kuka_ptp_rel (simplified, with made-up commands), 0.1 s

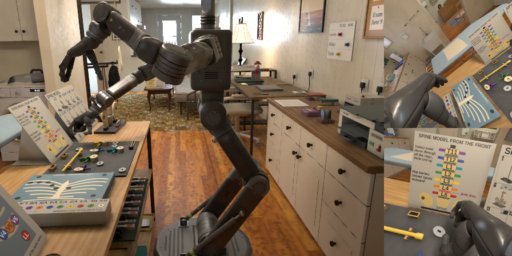R joints 66 24 -97 63 46 -27 84, 598 -76 837, 6 46 -88, 99 -14 0, 26, tips 16 19 106, 16 75 108, 6 44 74, -10 40 66, -21 39 60. L joints 72 70 -45 114 71 -91 36, 420 352 1174, -1 3 -100, -100 0 1, 96, tips 15 12 123, 21 -106 124, 4 -106 125, -13 -107 122, -28 -104 102. Torso joints 367. Base. Camera 85 1458 1297, -3 -96 -27, -100 4 -2

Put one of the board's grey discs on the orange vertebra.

R: PTP_REL {A1 -0.79, A2 -0.78, A3 0.18, A4 -1.43, A5 -0.93, A6 0.56, A7 0.89}
R: GRIP(26.3)
